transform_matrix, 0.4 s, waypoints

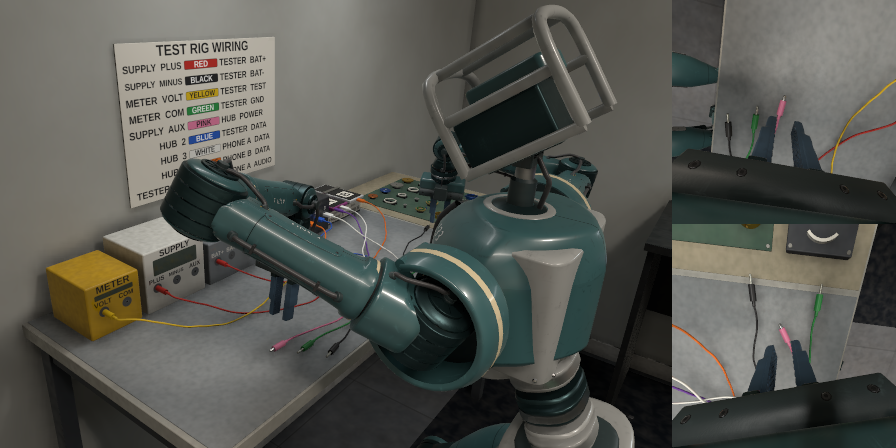R 379 -498 75, 7 -15 -99, -94 -34 -1, 21. L 386 118 74, 0 16 -99, 100 0 0, 21. Base. Camera -199 778 611, 54 -75 -38, -80 -59 4
right matrix: 0.337 -0.939 0.067 0.379 -0.926 -0.344 -0.155 -0.498 0.168 -0.010 -0.986 0.075; gripper: 0.021
left matrix: 0.002 1.000 0.003 0.386 0.987 -0.002 0.161 0.118 0.161 0.003 -0.987 0.074; gripper: 0.021
base: 0.000 0.000 0.000

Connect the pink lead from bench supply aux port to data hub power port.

right matrix: 0.337 -0.939 0.067 0.379 -0.926 -0.344 -0.154 -0.499 0.168 -0.010 -0.986 0.074
left matrix: 0.007 1.000 0.005 0.386 0.987 -0.008 0.163 0.117 0.163 0.004 -0.987 0.074
base: -0.001 0.004 0.000
